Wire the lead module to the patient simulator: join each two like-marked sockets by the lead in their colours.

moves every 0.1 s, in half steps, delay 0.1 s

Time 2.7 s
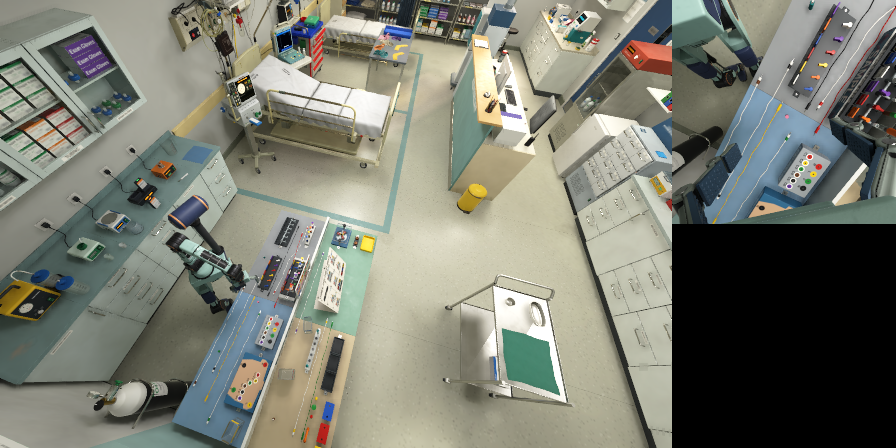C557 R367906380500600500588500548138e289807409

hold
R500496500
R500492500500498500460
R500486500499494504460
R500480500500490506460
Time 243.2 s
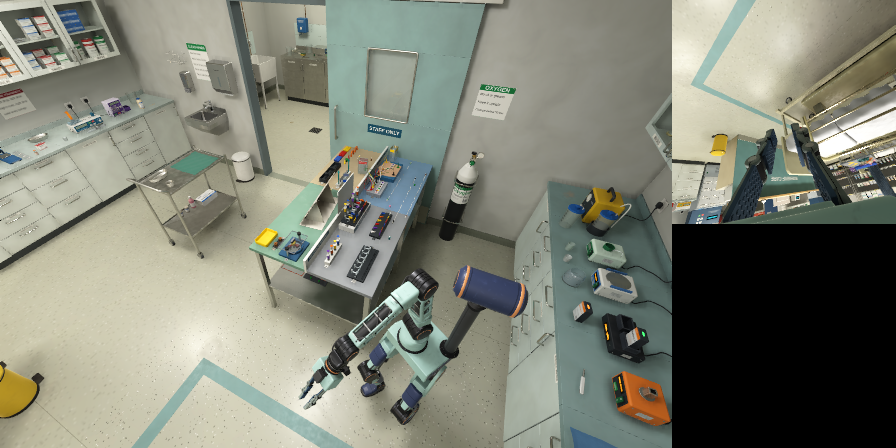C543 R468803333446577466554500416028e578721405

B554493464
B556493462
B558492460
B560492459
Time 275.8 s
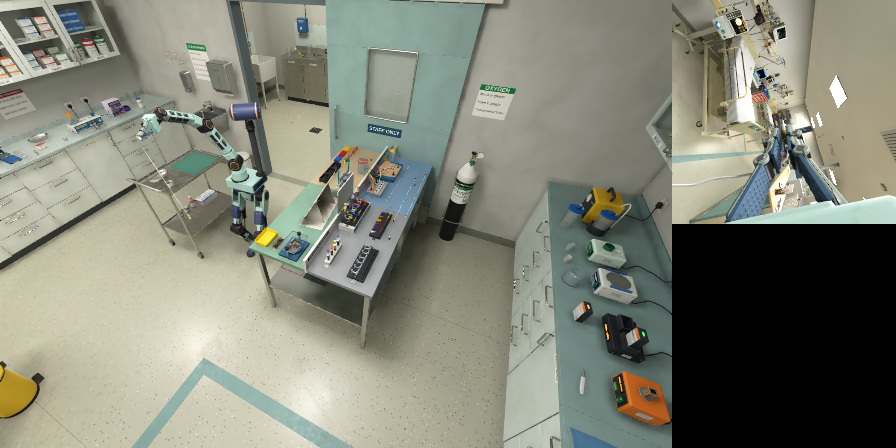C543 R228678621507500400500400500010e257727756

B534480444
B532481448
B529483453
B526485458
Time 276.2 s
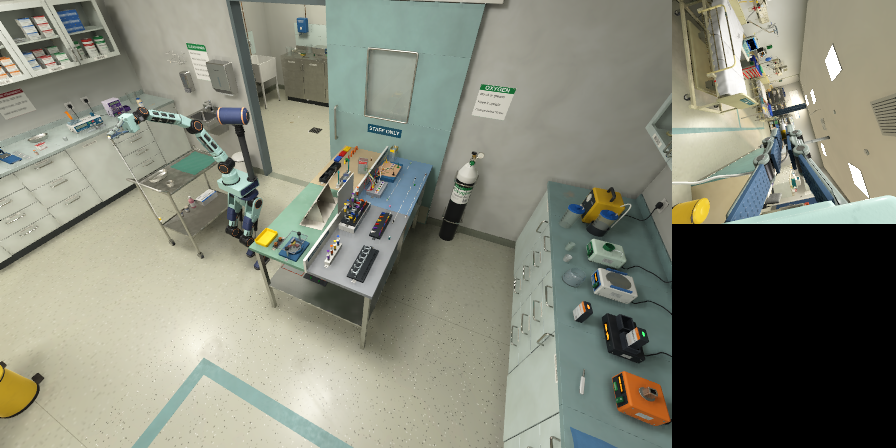C543 R188678625489500401500400500010e240727752

B523487463
B519489470
B515492476
B511494481
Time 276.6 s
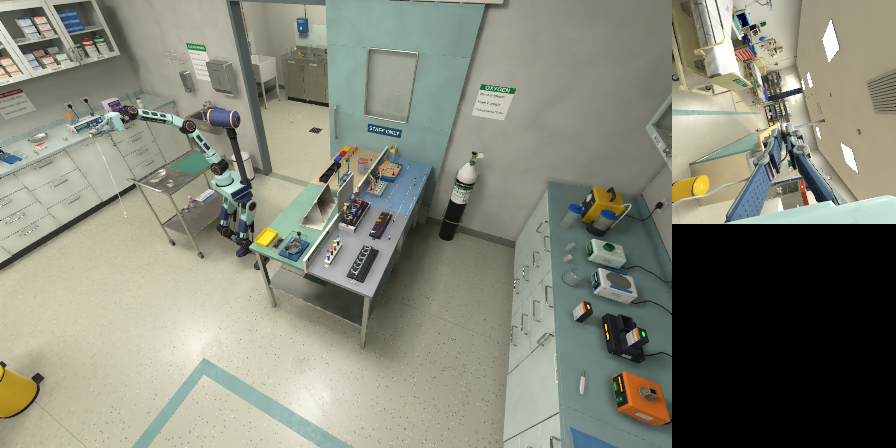C543 R162679631478500402500400500010e229727752

B508496488
B504498494
hold
hold
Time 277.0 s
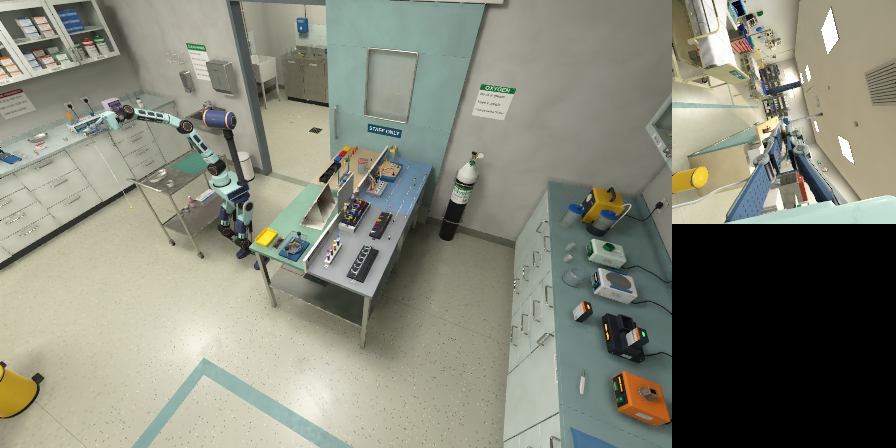C543 R153679634474500403500400500010e225727752

hold
hold
hold
hold
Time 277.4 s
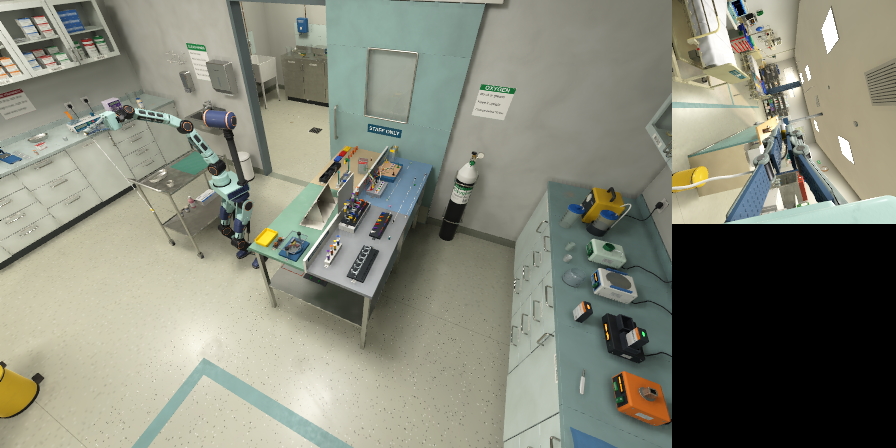C543 R153679634474500403500400500010e225727752

hold
hold
B501500501
B504501503
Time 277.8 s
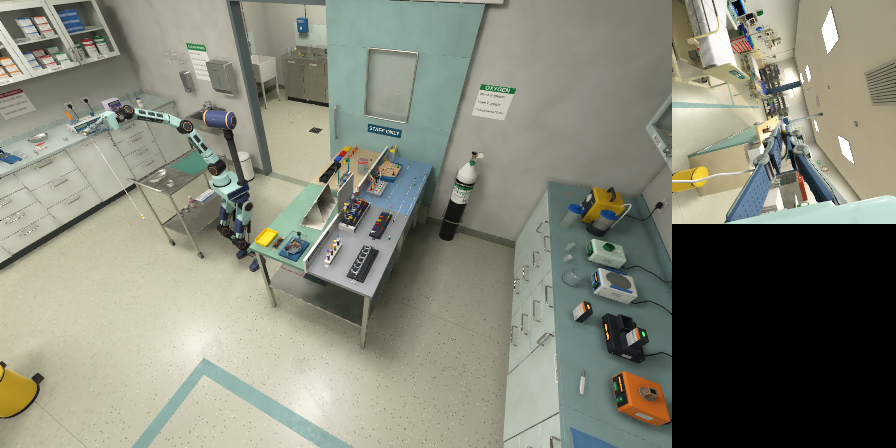C543 R153679634474500403500400500010e225727752

B508502504
B511503506
B514504508
B518505511
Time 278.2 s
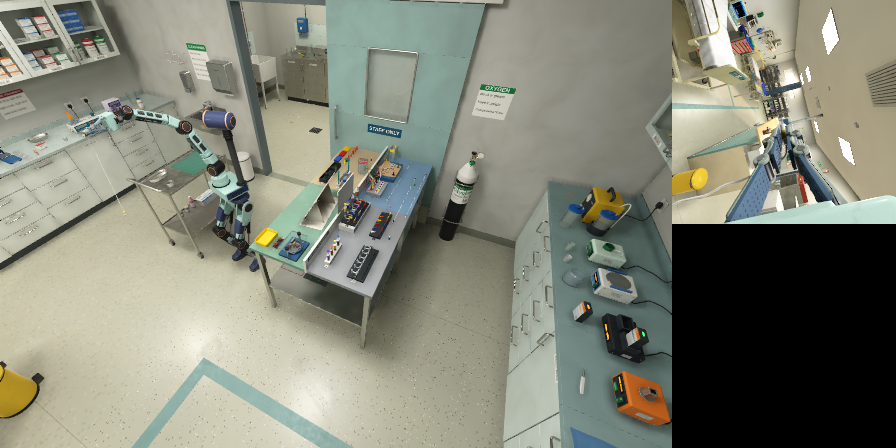C543 R153679629475500403500400500010e223727747

B521506513
B524507514
B527508516
B530509518
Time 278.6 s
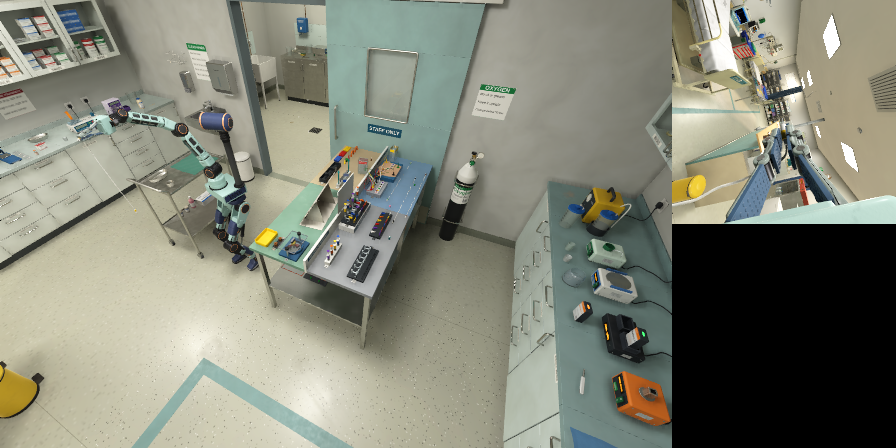C543 R154679618479500402500400500010e220727739

B533509519
B536510521
B538511523
B541512524
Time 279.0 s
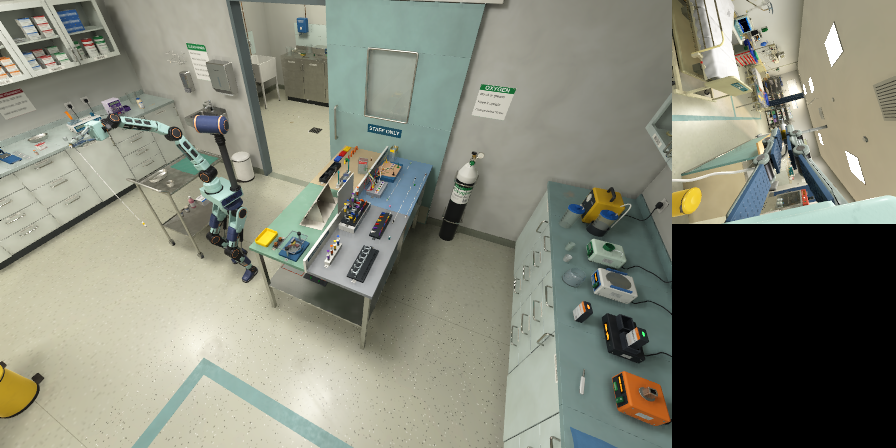C543 R156678595485500401500400500010e212727718

B543513525
B547514528
B550515530
B552516531
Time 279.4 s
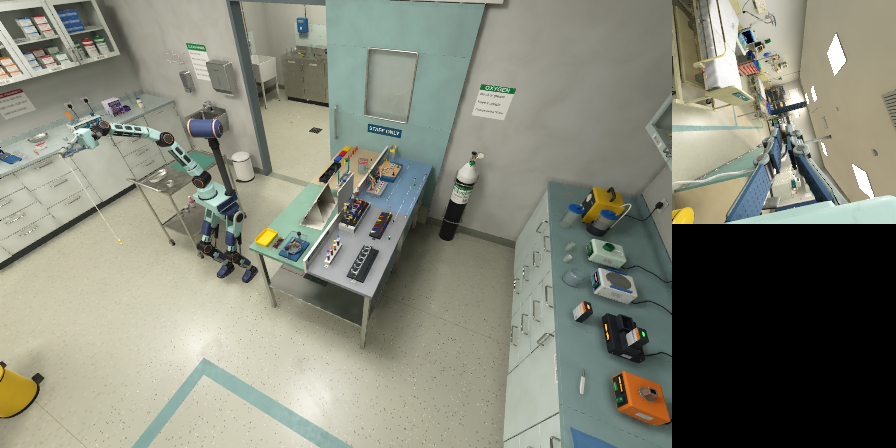C543 R159678572492500400500400500010e208727701

B553516531
B555517533
B558518535
B560518536
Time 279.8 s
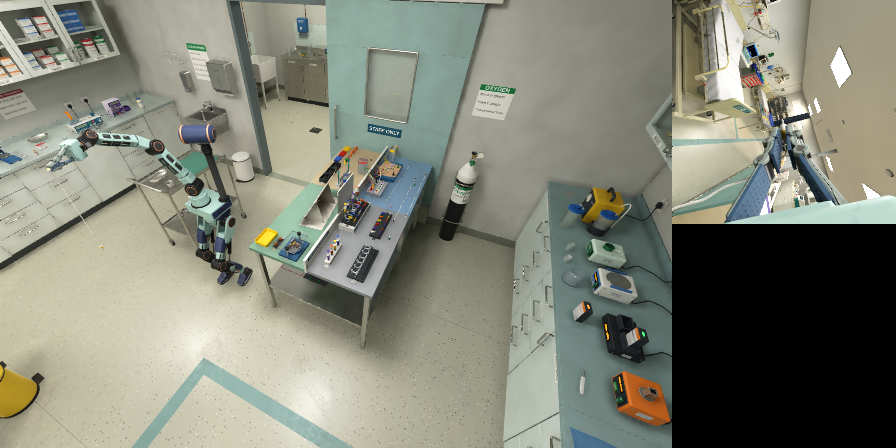C543 R169678536504500400500400500010e202727666

B561518536
B563519537
B564520538
B566520539
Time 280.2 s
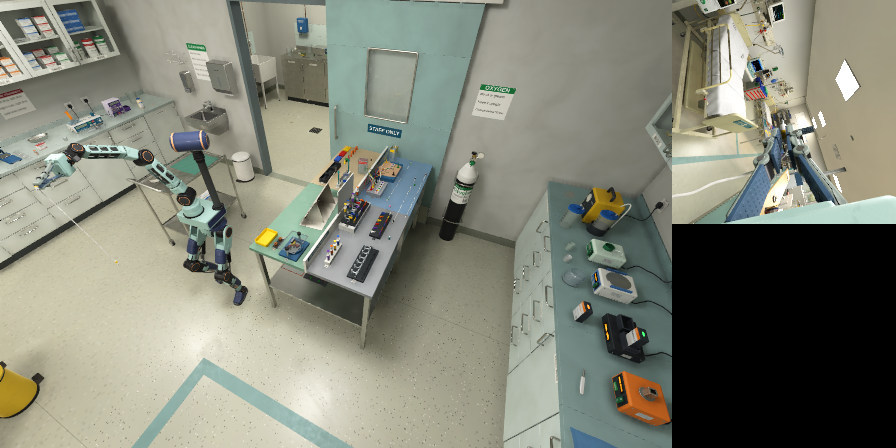C543 R180679505513500401500400500010e200727641

B568521541
B568521541
B569522541
B570522541
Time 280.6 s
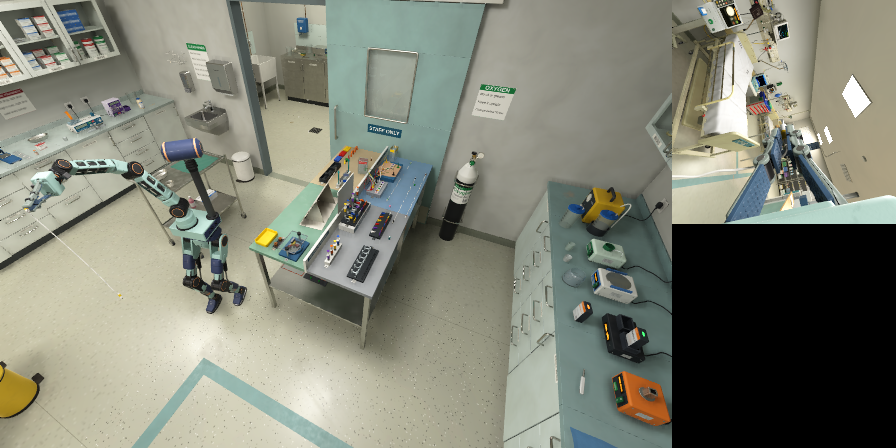C543 R201679463527500404500400500010e203727597

B570522542
B572522543
B571522543
B571522543
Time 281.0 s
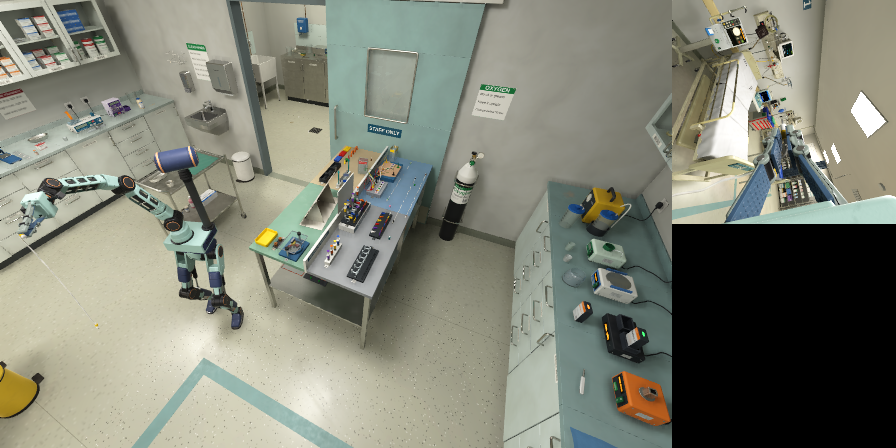C543 R223679432538500407500400500010e208727569

B573523543
B573523543
B572522543
B572522543
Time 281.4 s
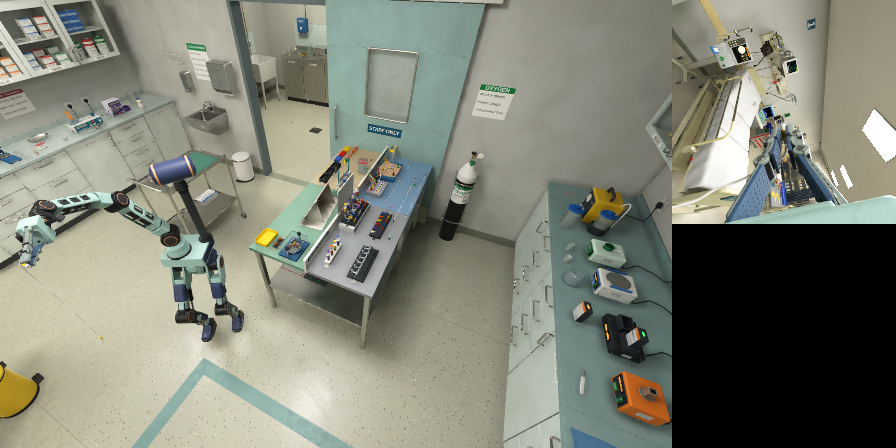C543 R252679398550500413500400499010e220727533

B570522542
B570522542
B570522542
B569521541
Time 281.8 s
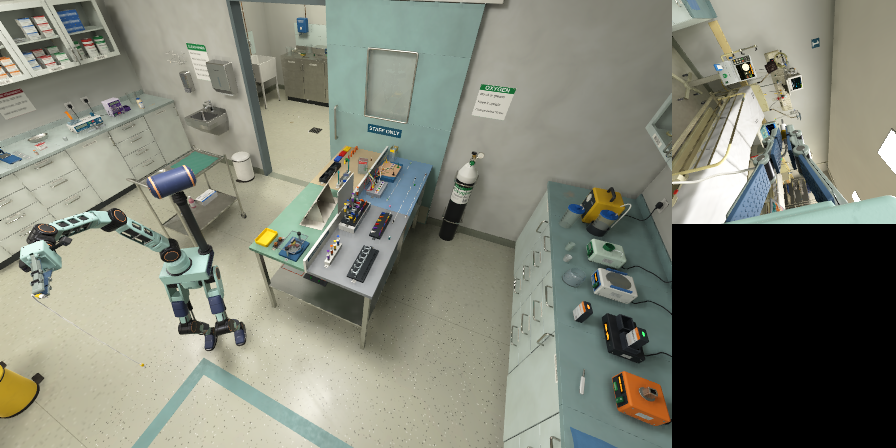C543 R290679367562500422500400500010e240727491

B567521540
B566520539
B566520539
B565520538
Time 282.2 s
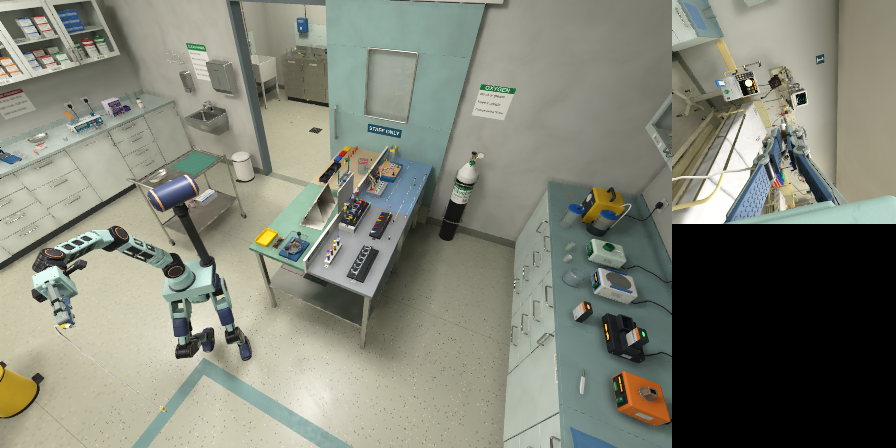C543 R324678345571500430500400500010e259727462

B562519537
B560519536
B559518535
B557517534
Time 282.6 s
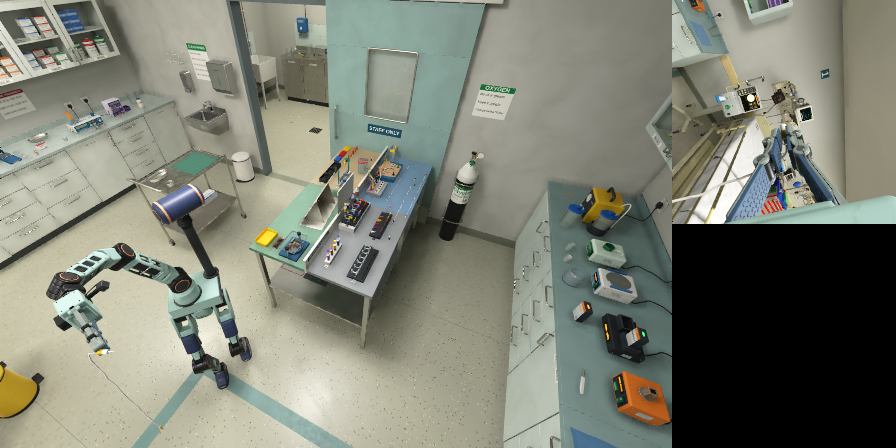C543 R354679330578500437500400500010e275727443

B555516533
B552516531
B550515529
B547514528
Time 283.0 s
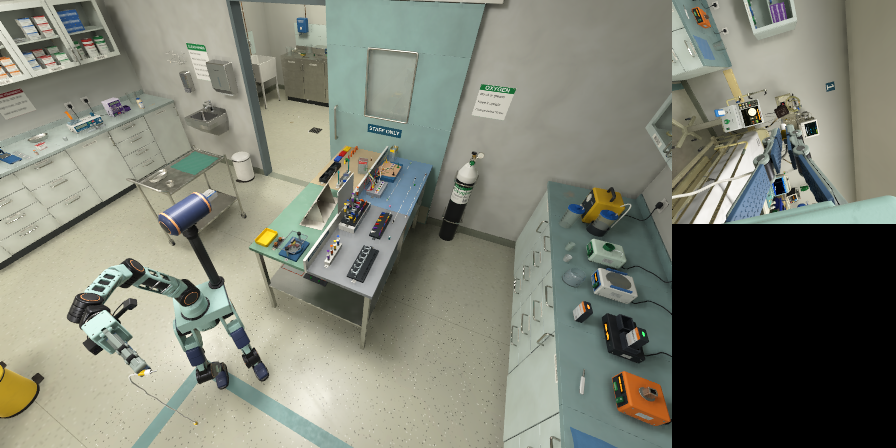C543 R386679318584500445500400500010e296727423

B545513527
B543513526
B540512523
B536510521
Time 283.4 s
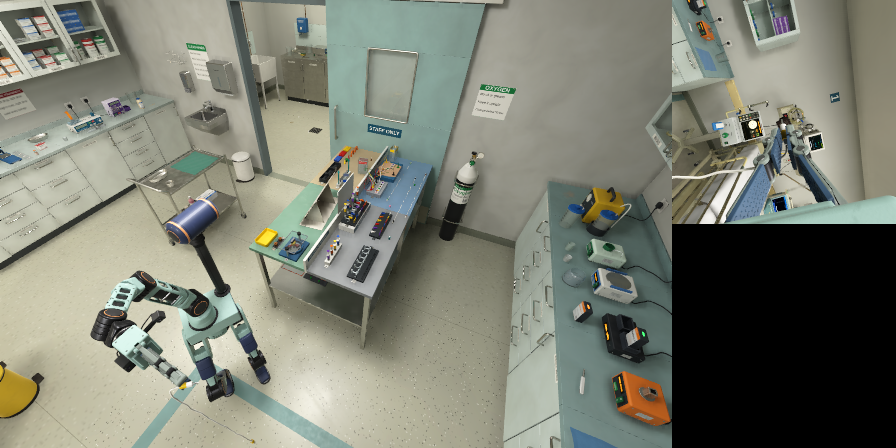C543 R413679311588500453500400499010e314727408

B534510520
B532509519
B528508517
B525507515
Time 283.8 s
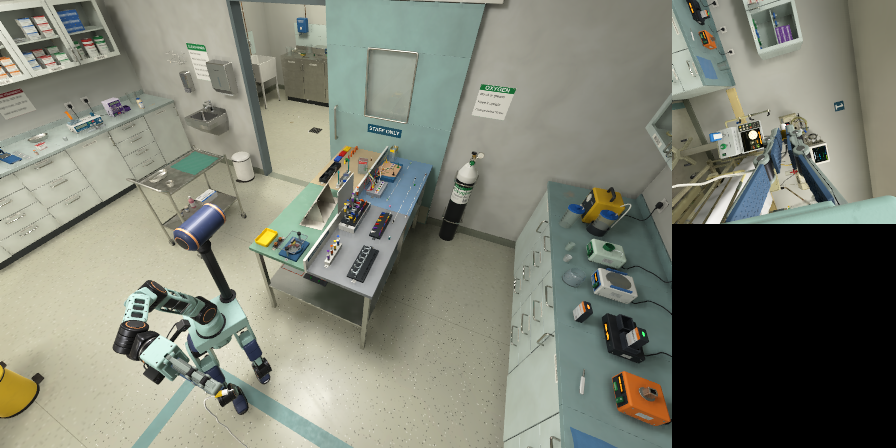C543 R436679306591500459500400500010e332727395

B522506513
B519505511
B516505509
B513504508
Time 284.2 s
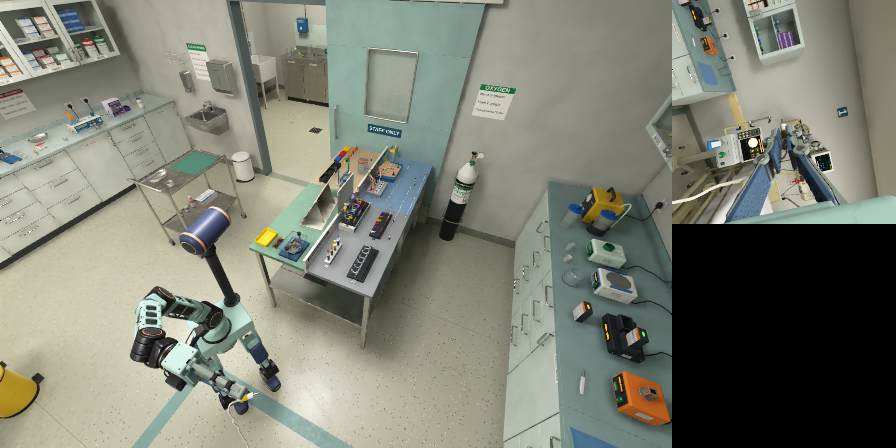C543 R447679305592500462500400500010e339727391

B509502506
B506501504
hold
hold
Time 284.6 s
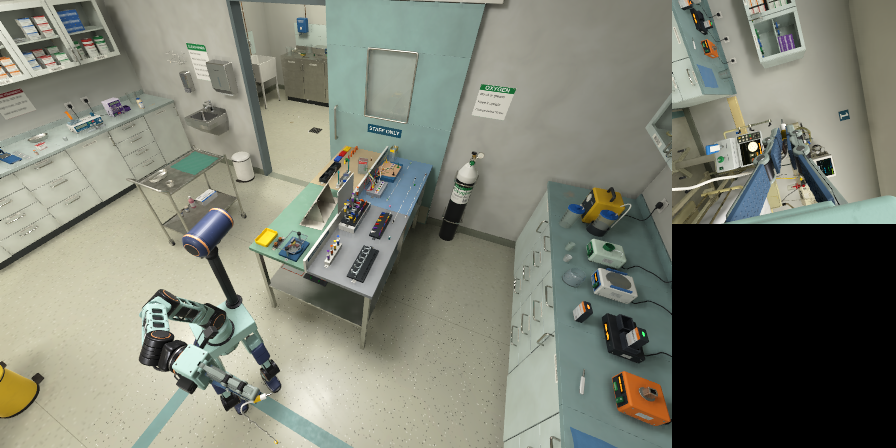C543 R453679304593500464500400500010e343727388

hold
hold
hold
hold
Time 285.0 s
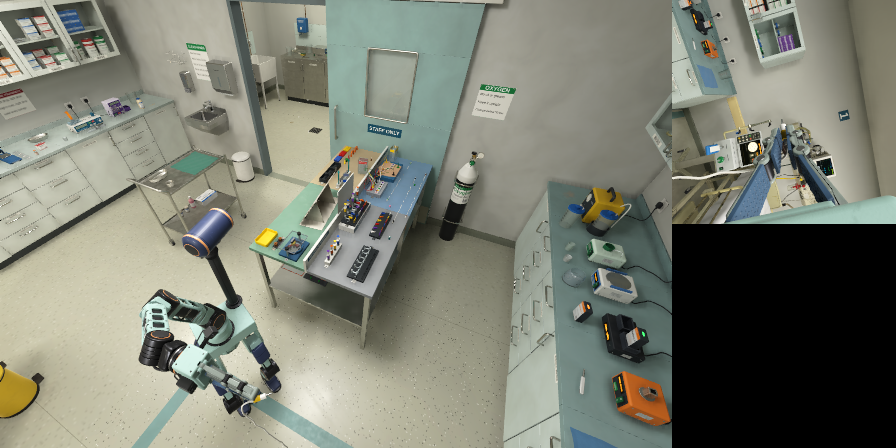C543 R453678304593500464500400500010e343727388

hold
B502501501
B505502503
B509503505
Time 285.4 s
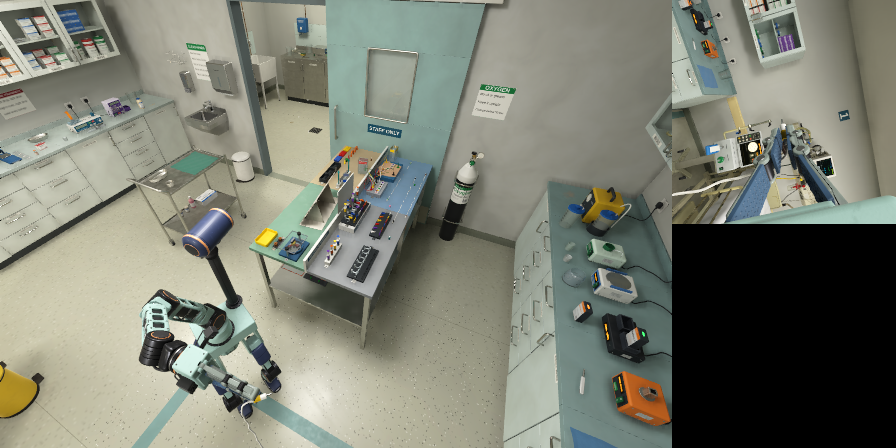C543 R454678304593500464500400500010e344727388

B512503507
B515504509
B519506511
B522508512
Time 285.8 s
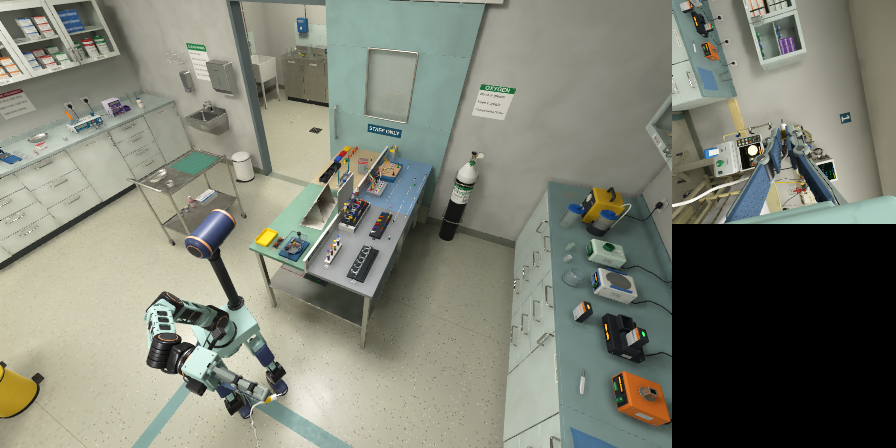C543 R461678304594500466500400500010e351727384

B525508514
B527509516
B531510518
B534511519
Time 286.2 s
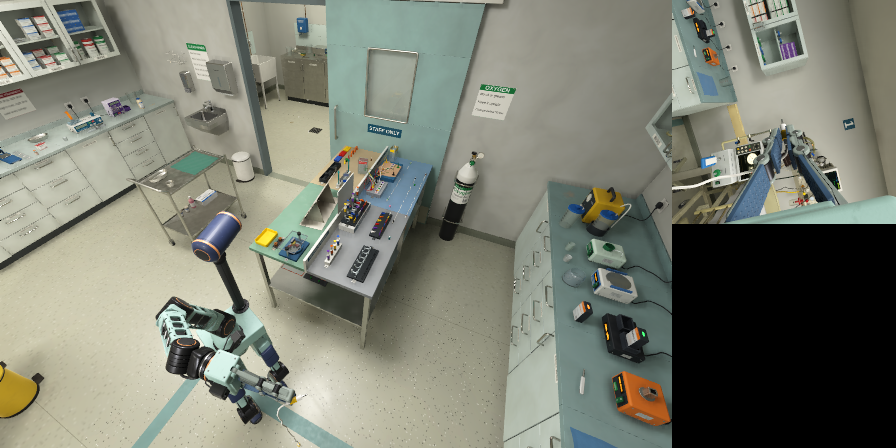C543 R477678303596500470500400500010e364727378

B536512521
B539513523
B542514524
B544515526
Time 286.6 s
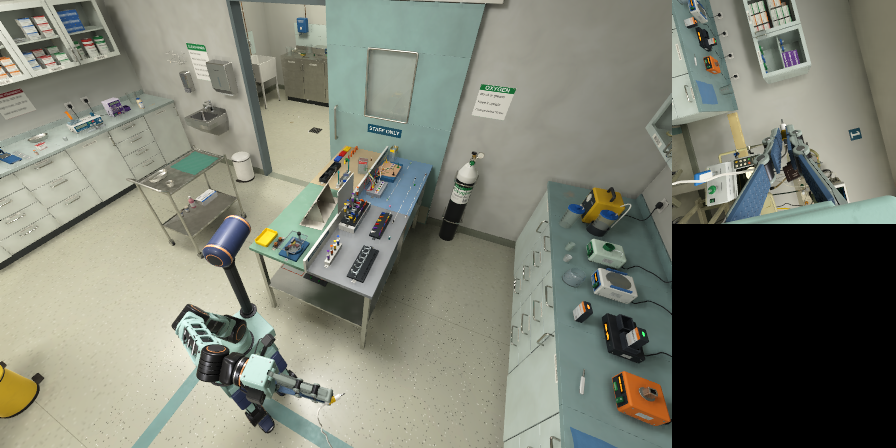C543 R497678303597500476500400500010e378727372

B546516527
B550517529
B552518530
B554519531
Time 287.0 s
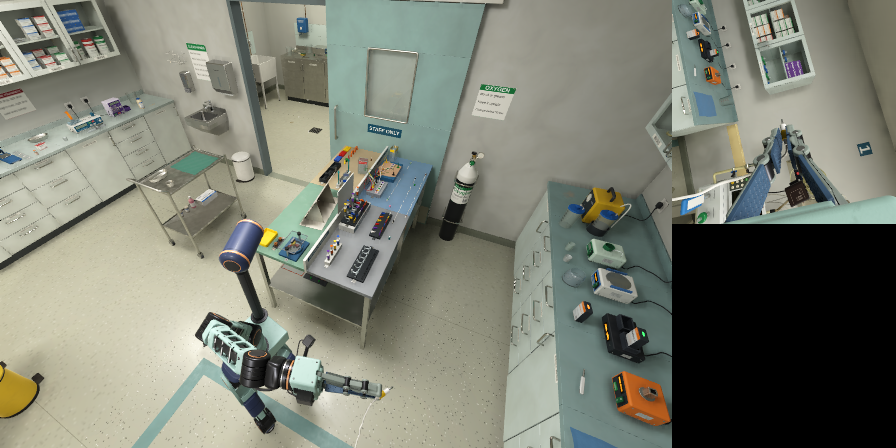C543 R530678306599500485500400500010e408727363

B556519533
B559520534
B560521535
B561522536
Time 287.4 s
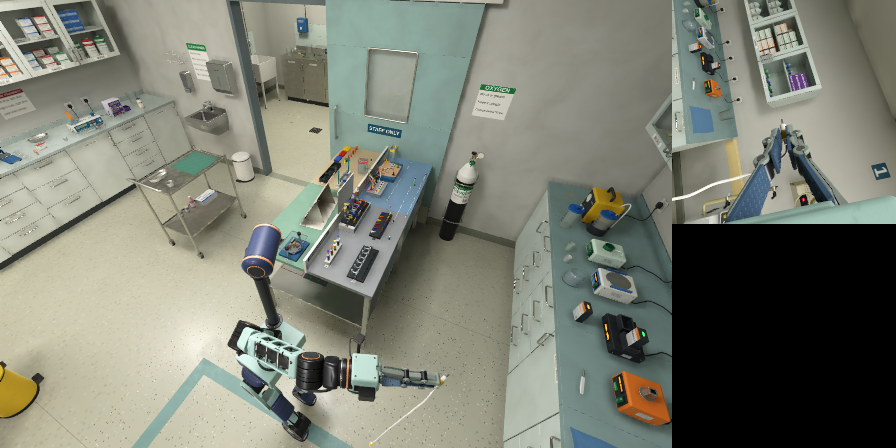C543 R560678311600500494500400500010e430727358

B563522537
B565523538
B566523538
B568524539
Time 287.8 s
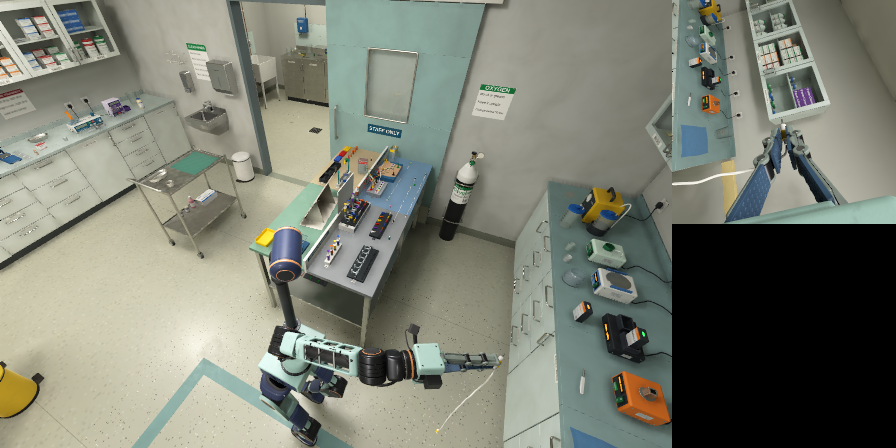C543 R603679324600500507500400500010e472727353

B568524539
B569524541
B569524540
B570525541
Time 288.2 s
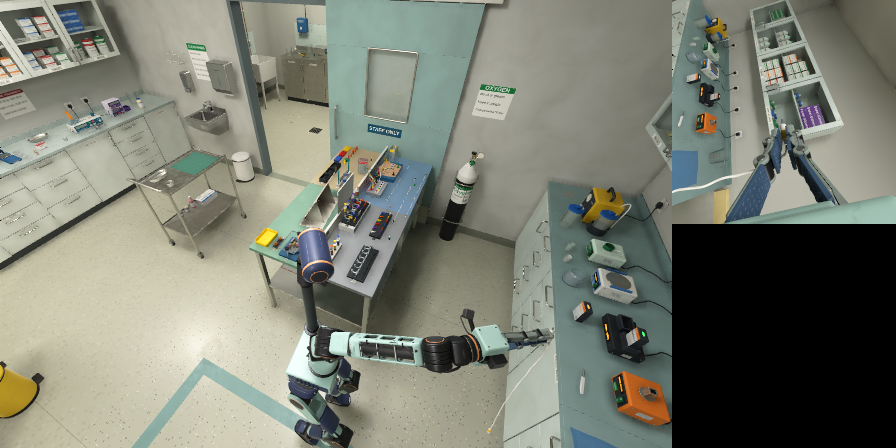C543 R642679341598500519500400500010e509727354

B571525541
B571525541
B570525541
B571526542
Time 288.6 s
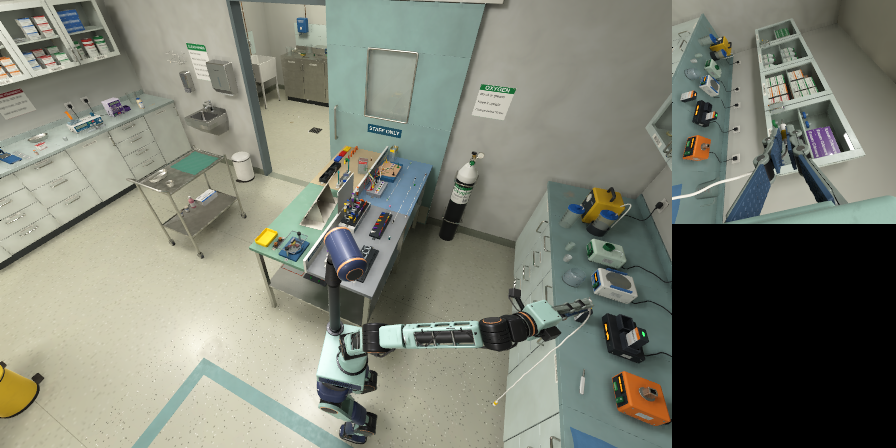C543 R675679361595500530500400500010e537727358

B572525542
B572525542
B570525541
B569525540
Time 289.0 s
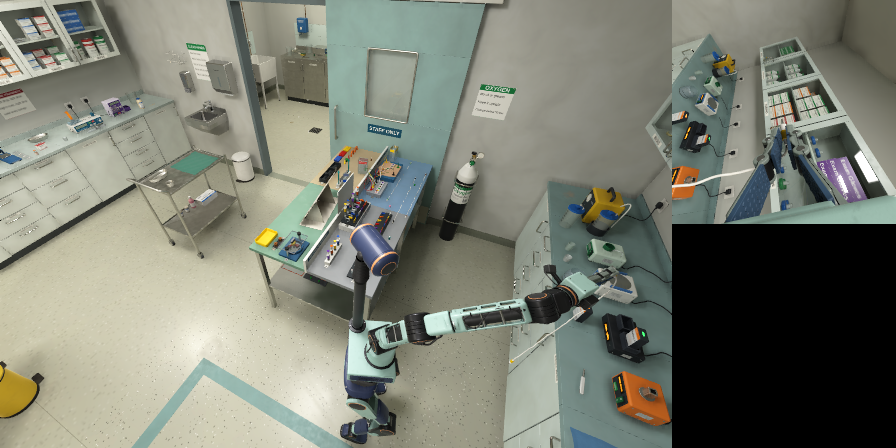C543 R711679388591500542500400500010e574727367

B569524540
B568524540
B567523539
B566523538
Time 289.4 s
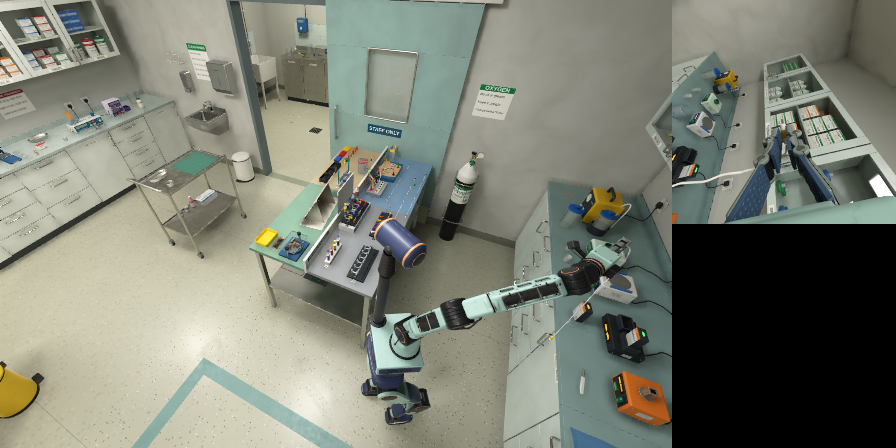C543 R741679418585500553501400500010e608727381

B566523538
B563522537
B562522536
B560521535
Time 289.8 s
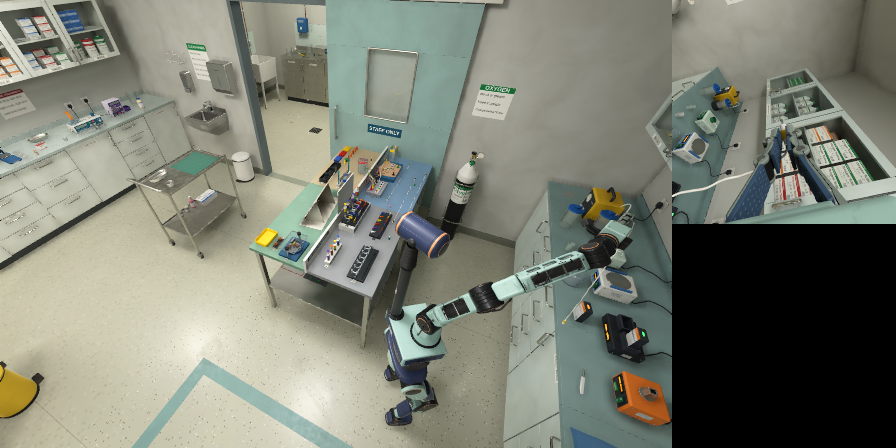C543 R769679453577500563500400500010e645727401

B559520534
B557520533
B554519532
B552518531
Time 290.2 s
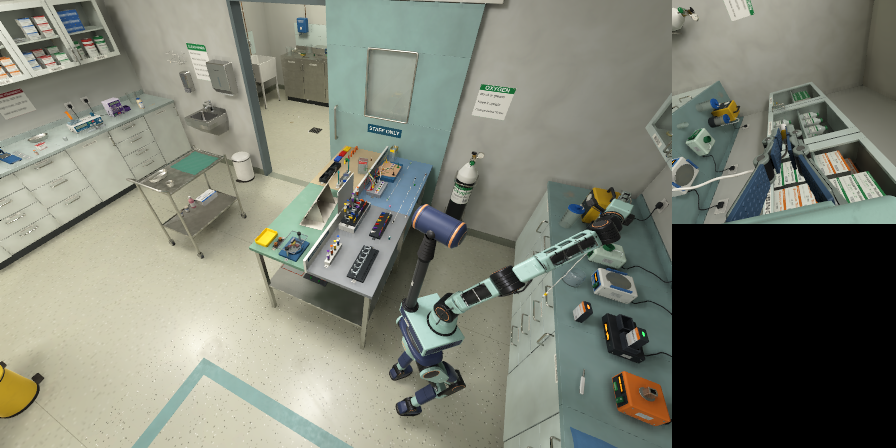C543 R788679484570500571500400500010e670727419

B549516529
B547516527
B545515526
B543515525
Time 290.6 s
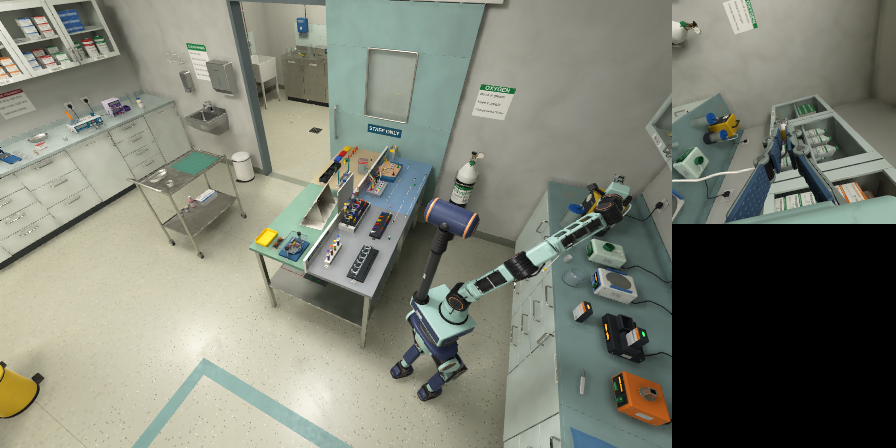C543 R800679508565500576500400500010e684727432

B540514523
B537512521
B534511519
B532510518
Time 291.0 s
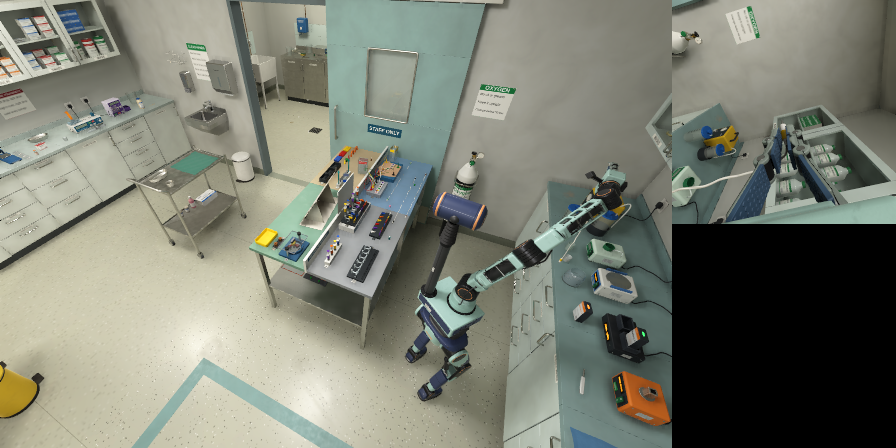C543 R809679532559500581500400500010e700727447

B529509517
B525508515
B522508513
B519506511
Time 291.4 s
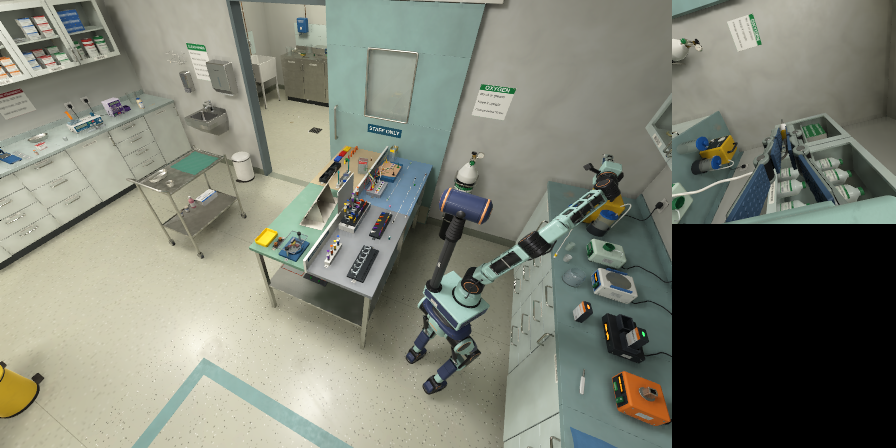C543 R815679549555500584500400500010e710727459

B516505509
B512504507
B509503506
B506502504
